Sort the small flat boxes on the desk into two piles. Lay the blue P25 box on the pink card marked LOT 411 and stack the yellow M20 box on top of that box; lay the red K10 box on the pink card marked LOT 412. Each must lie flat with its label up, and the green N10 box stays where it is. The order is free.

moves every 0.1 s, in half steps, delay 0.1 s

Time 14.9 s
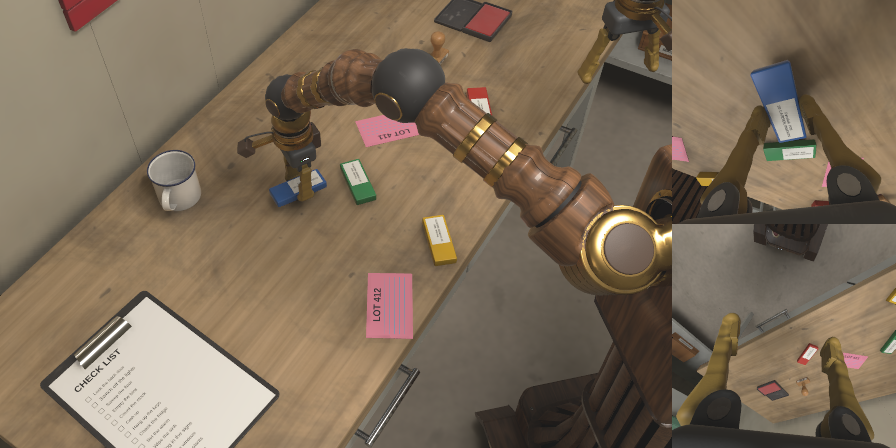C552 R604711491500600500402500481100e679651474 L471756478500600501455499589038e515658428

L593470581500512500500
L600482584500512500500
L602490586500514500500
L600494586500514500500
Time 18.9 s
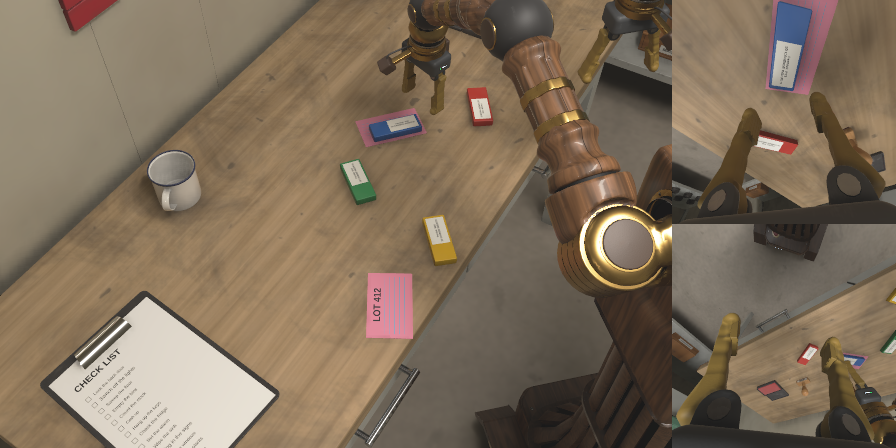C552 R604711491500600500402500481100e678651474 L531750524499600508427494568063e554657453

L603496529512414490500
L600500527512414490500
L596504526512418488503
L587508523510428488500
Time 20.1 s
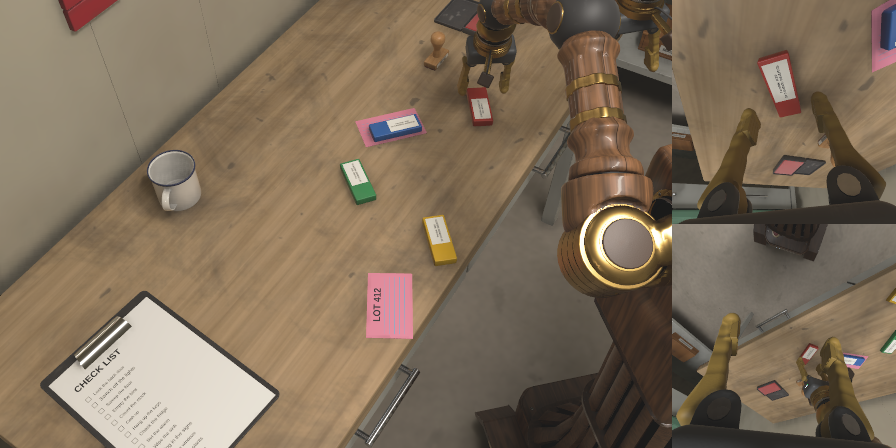C552 R604711491500600500402500481100e679651474 L558755532500599517400500498066e575660456

hold
hold
L499518494
L499538496502500500500
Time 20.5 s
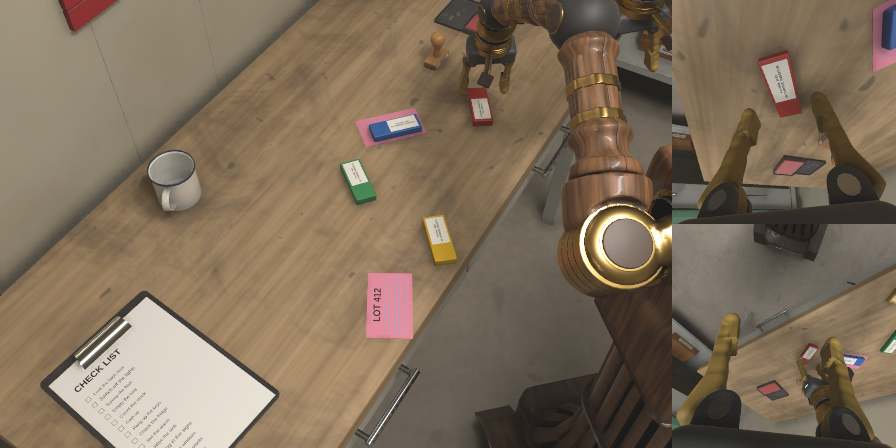C552 R604711491500600500402500481100e679651474 L558755532500598517400500498066e575660456

L499552496
L501550496
L501540494
L501528494500500500460
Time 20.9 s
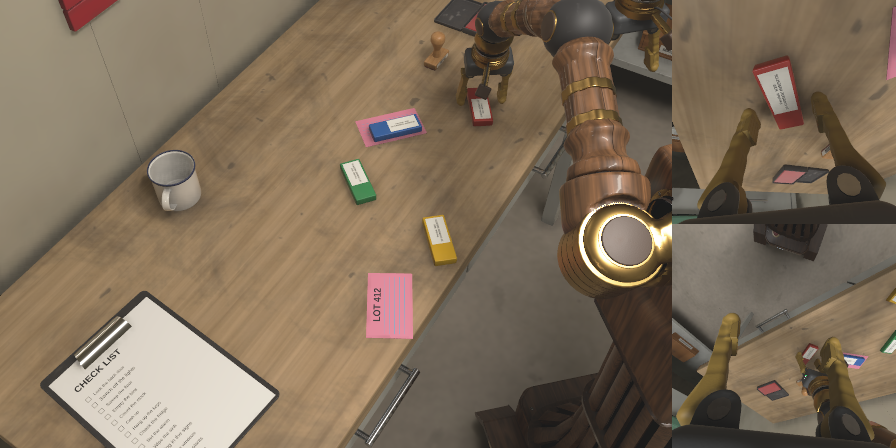C552 R604711491500600500402500481100e679651474 L558764533500598518400500498066e574665458

L501516494500500500460
L501508494500500500460
L501502494502500500460
L501500494502500500490
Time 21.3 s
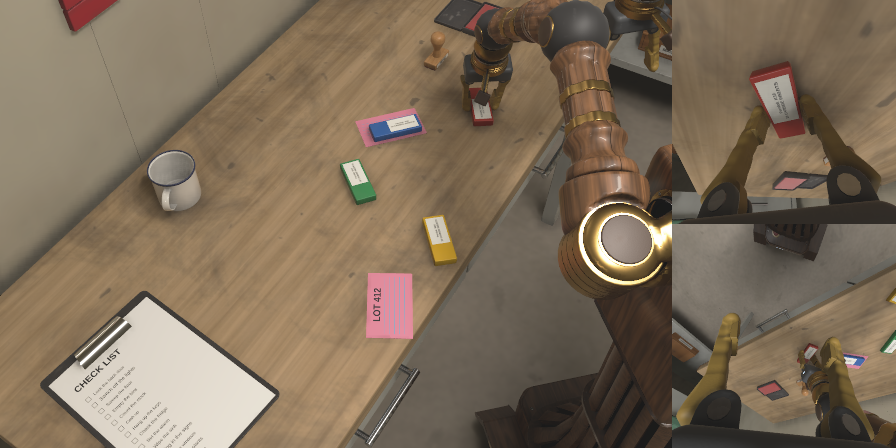C552 R604711491500600500402500481100e679651474 L558766533500598517400500498039e573667458

L501500494502500500490
L501500494500500500490
hold
hold
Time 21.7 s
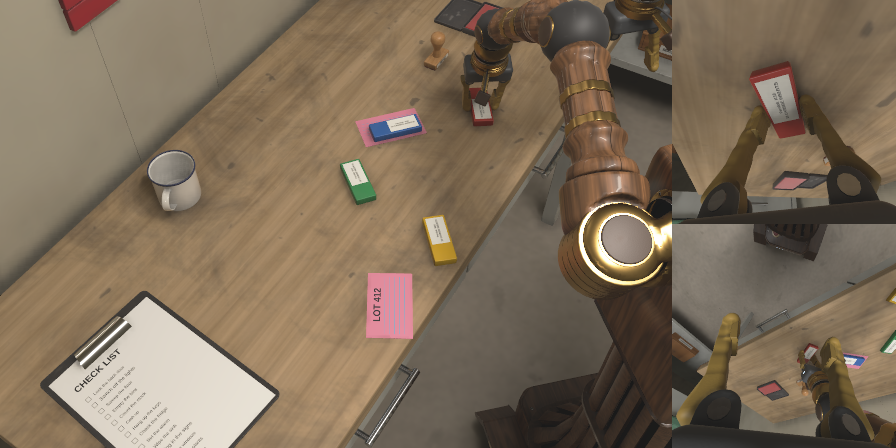C552 R604711491500600500402500481100e679651474 L558766533500598517400500498038e573667458

hold
hold
L499476492
L495450485
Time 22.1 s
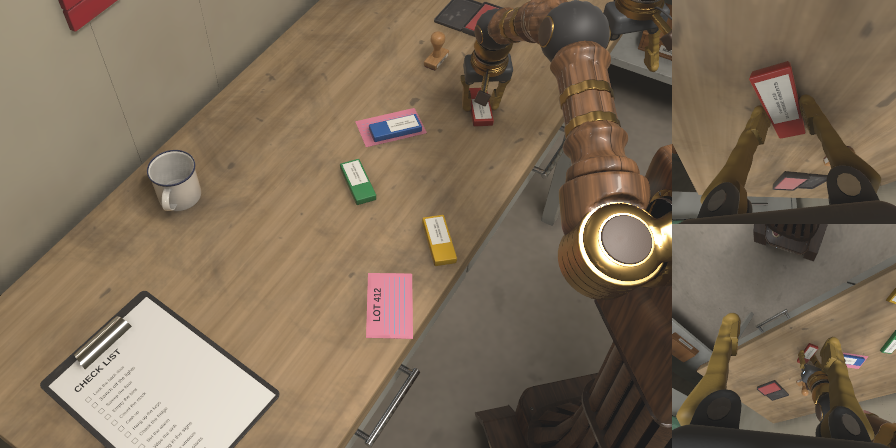C552 R604711491500600500402500481100e679651474 L558766532500599517400500498038e573667458

L483428460502500500500
L471424426
L455438396
L448458375500502500500e465428461
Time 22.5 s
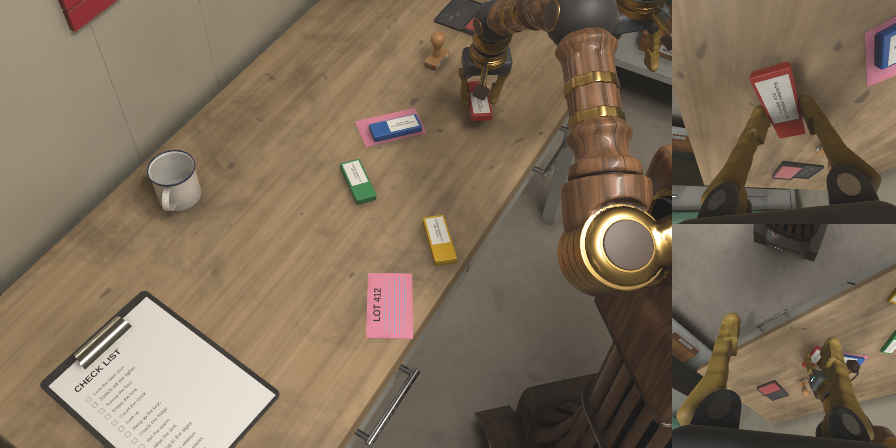C552 R604711491500600500402500481100e679651474 L554755524499598519400500498038e572652453

L446476365e455440461
L445488359498504500500e447450463
L443494358e437460462
L441498358498504498500e430466461
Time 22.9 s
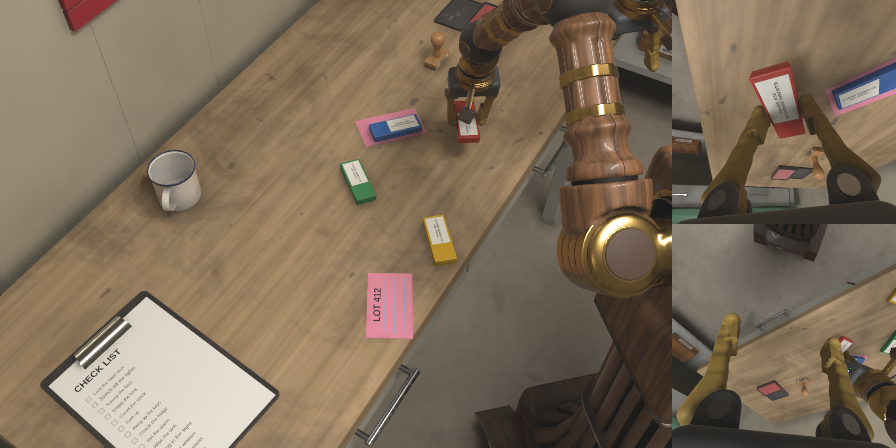C552 R604711491500600500402500481100e679651474 L545752503500598519400500500038e564639443

L441500358e426472458
L441500358
L441500358498502500500
L443500358
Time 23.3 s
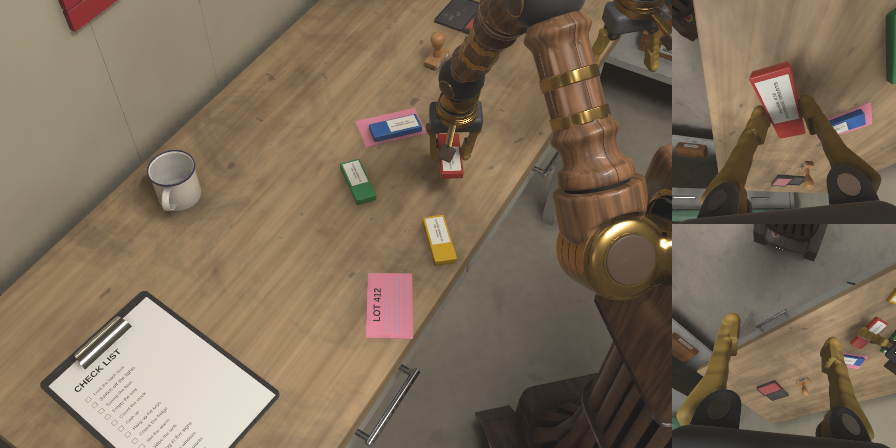C552 R604711491500600500402500481100e679651474 L535752481501598519400501501038e550631432

L441500360
L441500360500502500500
L441500360
L441500358500504502500
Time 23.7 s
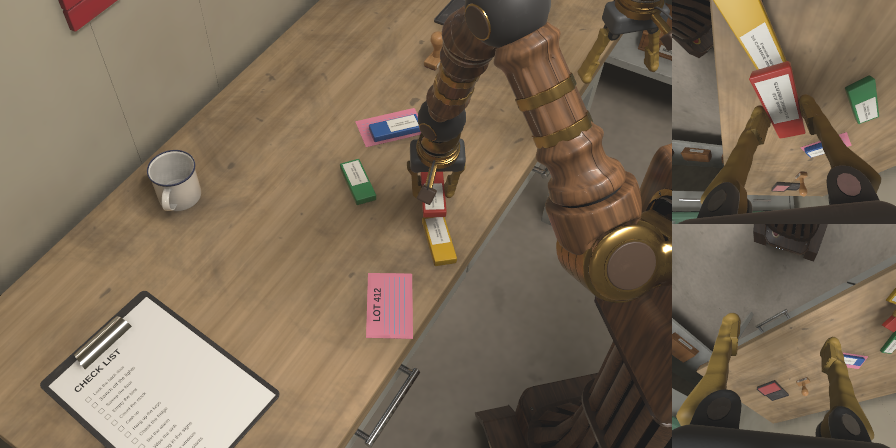C552 R604711491500600500402500481100e679651474 L526752459501598519400501502038e537628418

L441500358
L439500358
L439502360496502501500
L441506362
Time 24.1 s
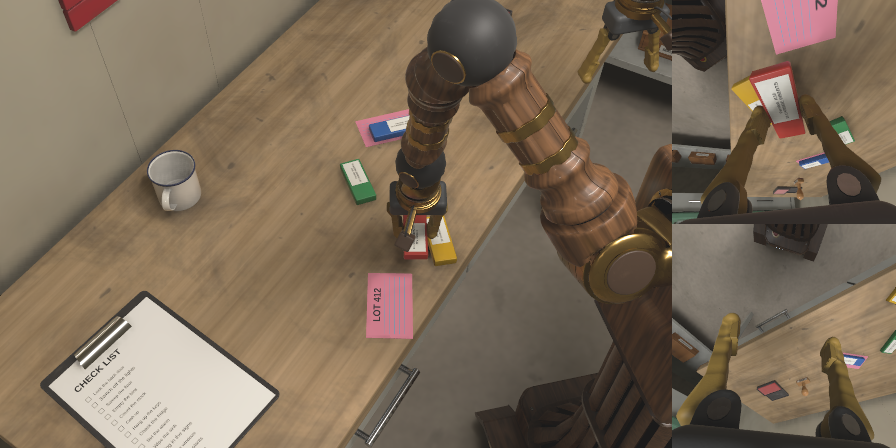C552 R604711491500600500402500481100e679651474 L516753438501598519400501504038e526627400

L445510374
L454514390498502502500
L465520419
L476524445
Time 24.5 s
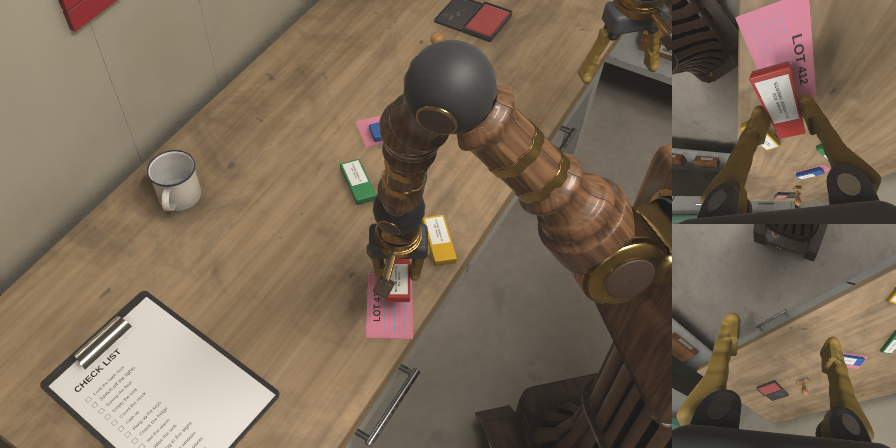C552 R604711491500600500402500481100e679651474 L509755420502598519400501505038e520629386

L485518470
hold
hold
hold
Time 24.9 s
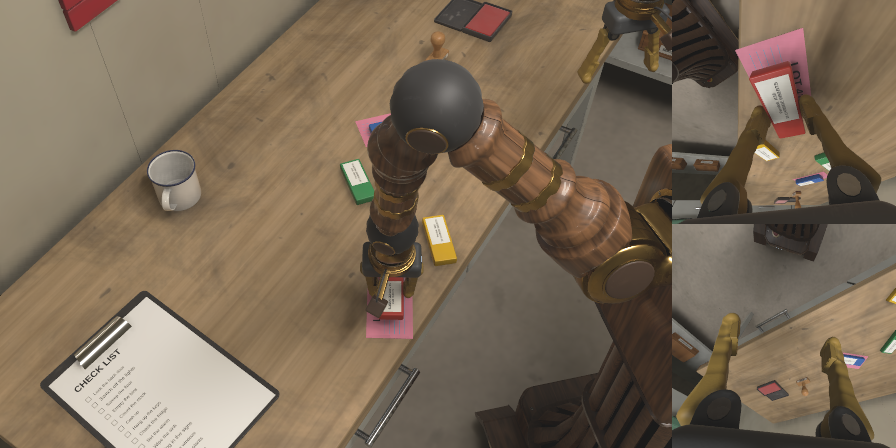C552 R604711491500600500402500481100e679651474 L507758417501598518400500505038e517631385

hold
hold
hold
L497498492
hold
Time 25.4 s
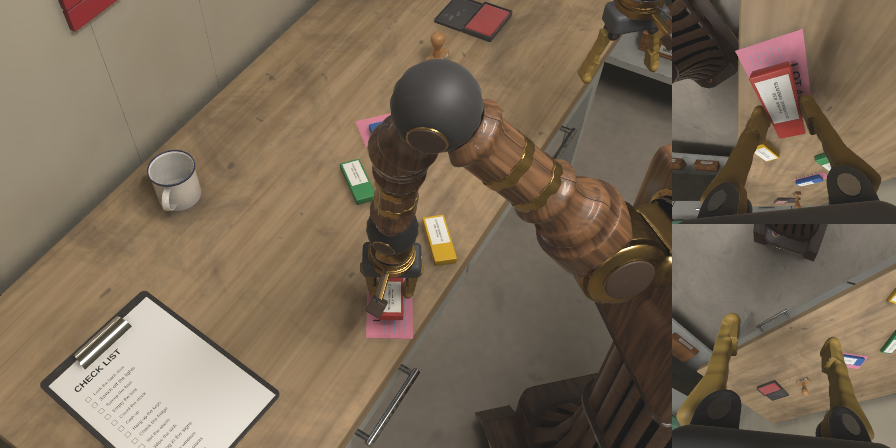C552 R604711491500600500402500481100e679651474 L507758417501598518400500505038e517631385

hold
L497496494
hold
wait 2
L499512494498500500500
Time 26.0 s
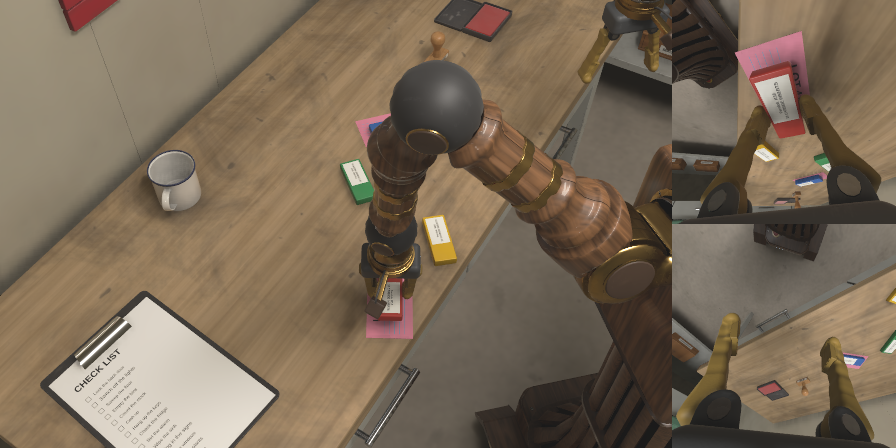C552 R604711491500600500402500481100e679651474 L507758417501598518400500505038e517631384

L499524494
L499532494
L499532494
L499524494
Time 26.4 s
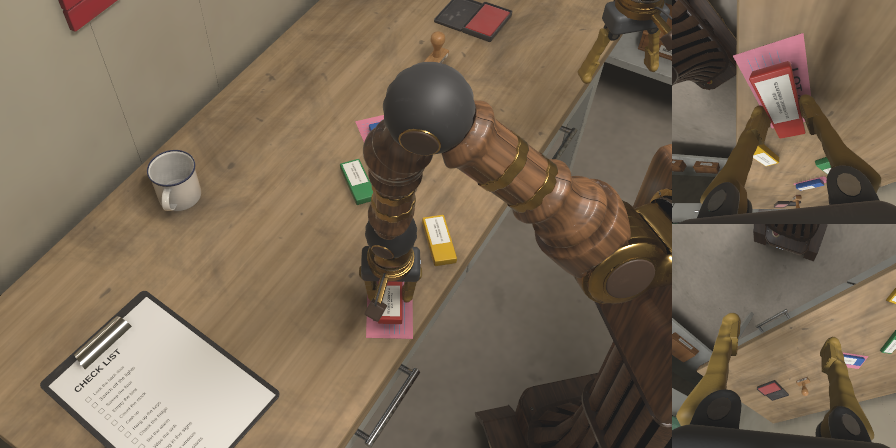C552 R604711491500600500402500481100e679651474 L507762417501599517400500505038e514635387

L499518496
L499510496
L499504496500500500519
hold
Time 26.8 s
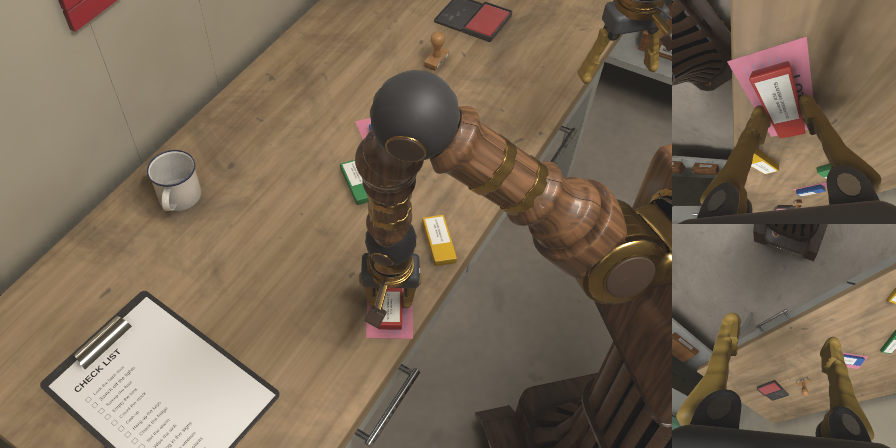C552 R604711491500600500402500481100e679651474 L507765417501599517400500505038e512637388

hold
hold
L499474496
L502448500
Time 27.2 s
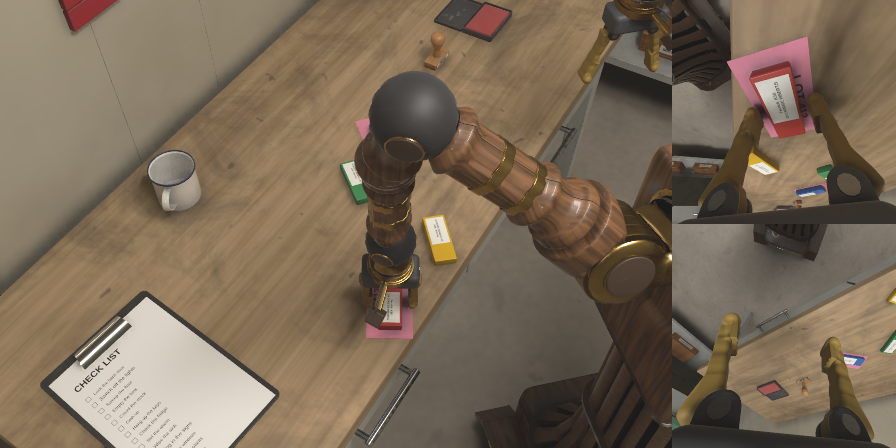C552 R604711491500600500402500481100e679651474 L507765417501599517400500505058e512637388

L518424521496494501500
L537418546490488500505
L556434575486484498500
L571456595484482499506
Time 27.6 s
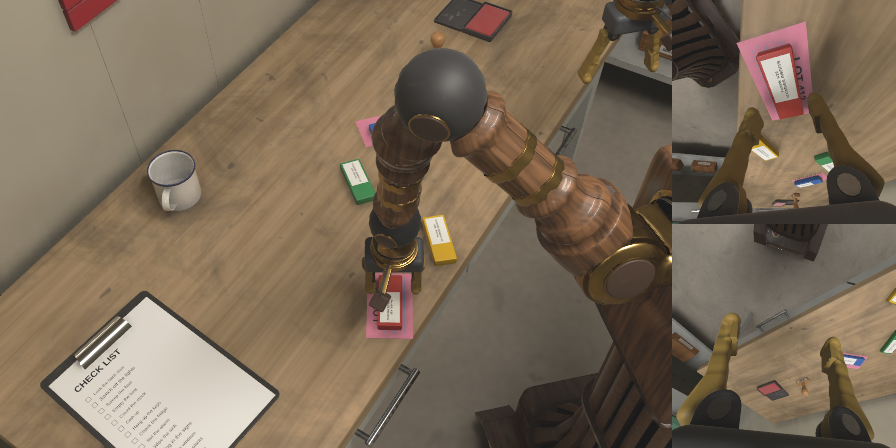C552 R604711491500600500402500481100e678651474 L510754422500599515400500501062e525626394

L579480604484480499500
L583496605484480499500
L578508596486482498500
L567516582487486498500
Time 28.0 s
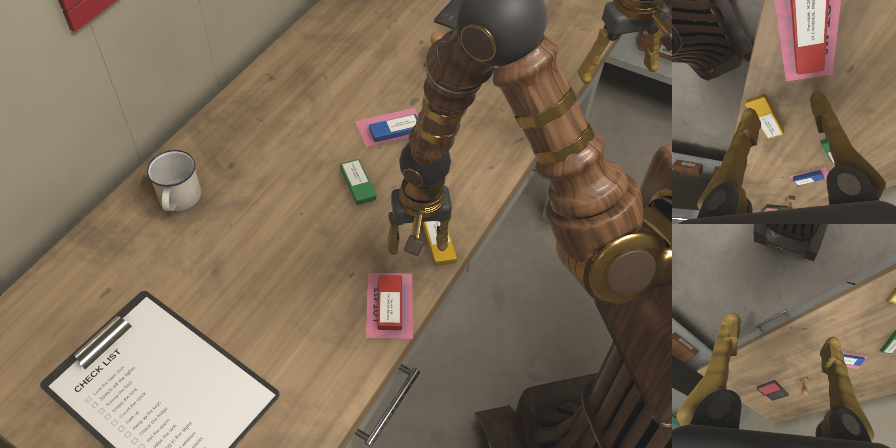C552 R604711491500600500402500481100e679651474 L522750438499600504400499491064e542623416

L547524557
L528528534498494498500
L515522516
L505512505
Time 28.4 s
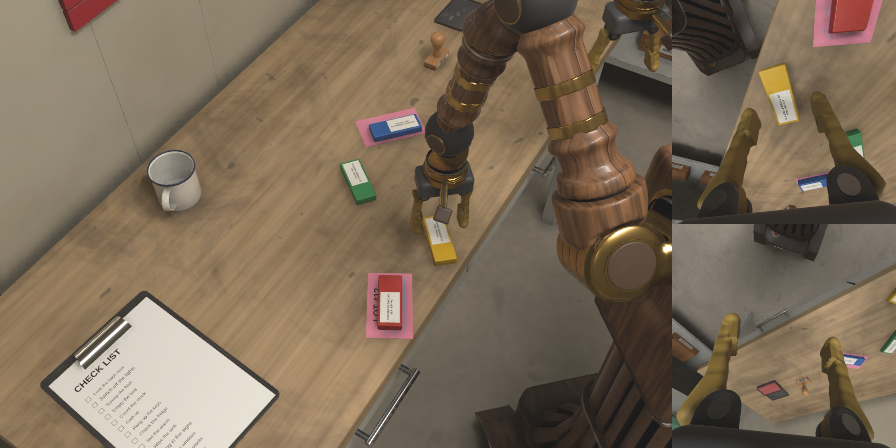C552 R604711491500600500402500481100e679651474 L530754447499600499401499485064e548627426

hold
hold
hold
hold
